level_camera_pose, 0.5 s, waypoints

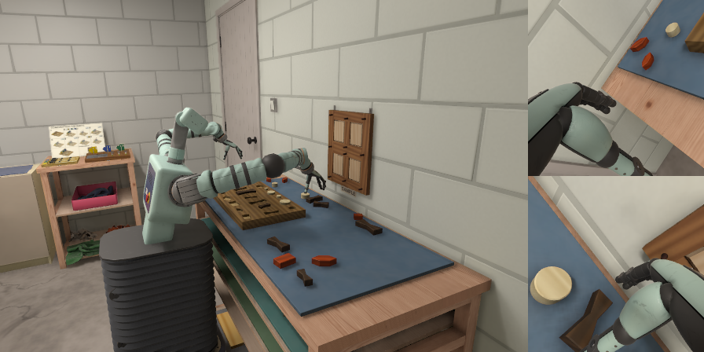R 225 498 1533, 0 100 0, 85 0 53, 81, tips 12 -12 103, 18 89 104, 3 91 104. L -200 424 1967, 0 100 -1, -99 0 -16, 81, tips 13 10 103, 18 -89 104, 3 -90 105. Base. Camera 568, -1 27 96, 100 3 0
R556625633500600500585500553081t500500500i500500500m500500500 L450606742500600499401500484081t500500500i500500500m500500500 B500500500

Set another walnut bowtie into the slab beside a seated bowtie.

R557627633500600500585500553081i500501499 L450606742500600500401500484081 B500501500
